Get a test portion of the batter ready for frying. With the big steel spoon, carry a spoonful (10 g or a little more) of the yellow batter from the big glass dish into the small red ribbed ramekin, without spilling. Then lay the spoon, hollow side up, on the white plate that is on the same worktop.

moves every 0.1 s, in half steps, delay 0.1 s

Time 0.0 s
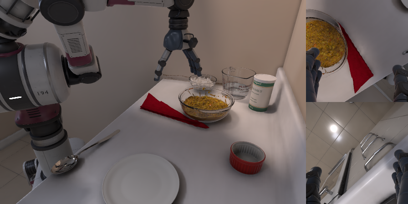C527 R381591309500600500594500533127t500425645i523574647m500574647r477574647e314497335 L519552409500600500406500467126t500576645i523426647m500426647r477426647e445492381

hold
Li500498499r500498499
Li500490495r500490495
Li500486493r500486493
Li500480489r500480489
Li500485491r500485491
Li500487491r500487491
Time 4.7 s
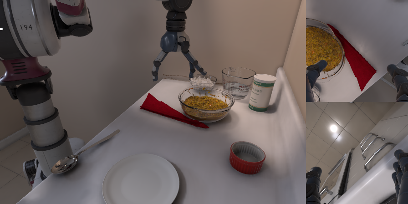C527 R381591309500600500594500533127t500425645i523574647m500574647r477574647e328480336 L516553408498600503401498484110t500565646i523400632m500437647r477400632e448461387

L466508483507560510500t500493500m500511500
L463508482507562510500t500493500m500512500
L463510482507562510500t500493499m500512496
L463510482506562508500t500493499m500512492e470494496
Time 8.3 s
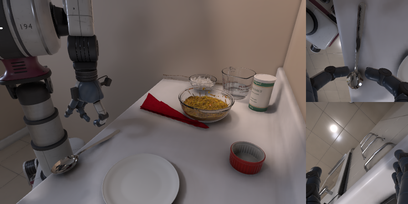C527 R381591309500600500594500533127t500425645i523574647m500574647r477574647e328480336 L448581379492600495582504443023t500522629i523402634m500481631r477402634e453446403

hold
L501516502i500496496r500496496
L501536502
L500552500
L500562500
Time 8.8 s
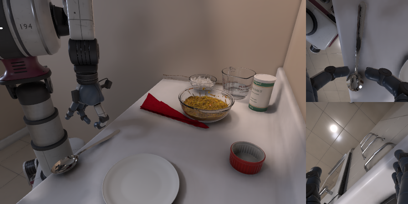C527 R381591309500600500594500533127t500425645i523574647m500574647r477574647e328480336 L448584379492600495582504443023t500522629i523403634m500481631r477403634e454449400

L498564501i500496497r500496497
L498560501
L500548500
L501540502i500496496r500496496
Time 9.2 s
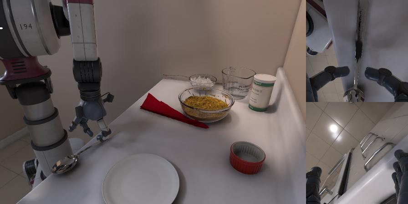C527 R381591309500600500594500533127t500425645i523574647m500574647r477574647e328480336 L447597379492600495582504443023t500522629i523402633m500481631r477402633e456460391

L501530502
L500522500i500496497r500496497
L500516500i500498498r500498498
L498514501i500496497r500496497
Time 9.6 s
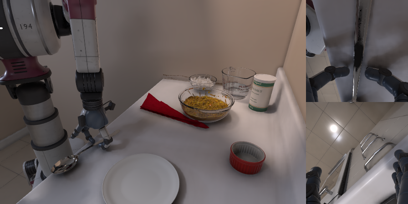C527 R381591309500600500594500533127t500425645i523574647m500574647r477574647e328480336 L448604379492600495582504444023t500522629i523401632m500481631r477401632e457466387

hold
Li500499499r500499499
hold
Li500499499m500499501r500499499
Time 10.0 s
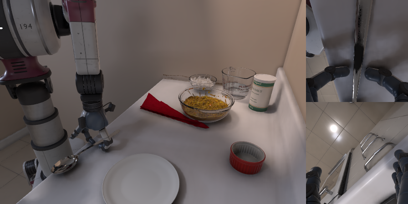C527 R381591309500600500594500533127t500425645i523574647m500574647r477574647e328480336 L447605379493600495582503444023t500521628i523398629m500481630r477398629e456467386

hold
L500500500t500496501m500504500
L500490503
L500486503t500496501m500505500
Lt500496500m500505500
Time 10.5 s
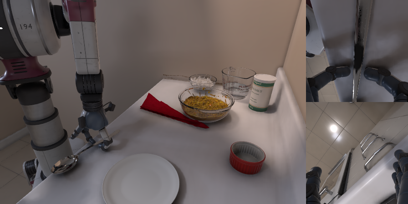C527 R381591309500600500594500533127t500425645i523574647m500574647r477574647e328480336 L447604379492600495582504443018t500519629i523399631m500483630r477399631e456467386

Lm500505500
Lt500497500m500505500
Lt500496500m500505500
Lt500496500m500500501
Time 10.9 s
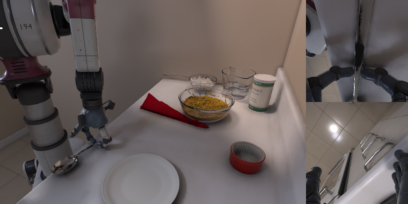C527 R381591309500600500594500533127t500425645i523574647m500574647r477574647e328480336 L447603380492600495582504444010t500516629i523399631m500488630r477399631e456466387

Lt500500499i500499499m500502499r500499499
Lt500499498i500502501m500505497r500502501
Li500505504m500506496r500505504
Lt500497498i500506505m500506497r500506505
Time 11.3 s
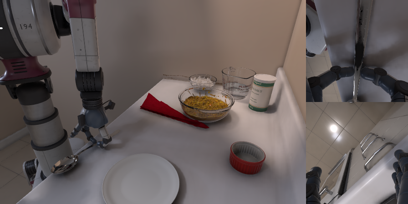C527 R381591309500600500594500533127t500425645i523574647m500574647r477574647e328480336 L447603380492600495582504444008t500515629i523399631m500489631r477399631e456466387

Li500504503r500504503
hold
Li500499499r500499499
L500498500
L500494500r500499499
